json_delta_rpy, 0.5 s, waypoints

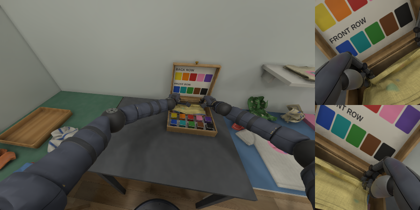R 744 -265 845, 42 17 -89, 91 0 42, 0, tips 17 46 122, 25 57 126, 6 55 124, -10 43 55, -22 42 50. L 753 -93 845, 39 -23 -89, -90 13 -42, 0, tips 16 -66 114, 25 -45 123, 5 -39 118, -10 -43 56, -22 -42 51. Base. Head 5 42. Camera 134 7 1369, 74 7 -67, 9 -100 0

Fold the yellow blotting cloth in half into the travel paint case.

{"right": {"position": {"x": -0.2, "y": 0.1, "z": 0.2}, "grip": 0.32, "thumb": {"thumb_x": -1.8, "thumb_y": -22.9, "thumb_z": 2.0}, "index": {"index_x": -0.9, "index_y": 13.3, "index_z": -0.7}, "middle": {"middle_x": 1.0, "middle_y": 14.7, "middle_z": 0.8}, "ring": {"ring_x": 0.1, "ring_y": -2.1, "ring_z": 7.8}, "little": {"little_x": 0.9, "little_y": -2.3, "little_z": 7.7}}, "left": {"rotation": {"roll": 0.0, "pitch": 0.4, "yaw": 0.1}, "grip": 0.29, "thumb": {"thumb_x": -1.3, "thumb_y": 40.7, "thumb_z": 9.9}, "index": {"index_x": -0.9, "index_y": -25.4, "index_z": 2.0}, "middle": {"middle_x": 1.0, "middle_y": -30.9, "middle_z": 6.8}, "ring": {"ring_x": 0.1, "ring_y": 2.9, "ring_z": 9.2}, "little": {"little_x": 1.1, "little_y": 2.2, "little_z": 8.7}}, "base": {"forward": 0.1, "left": 0.0, "turn_left": 0.0}, "head": {"pan": 0.1, "tilt": 0.0}}
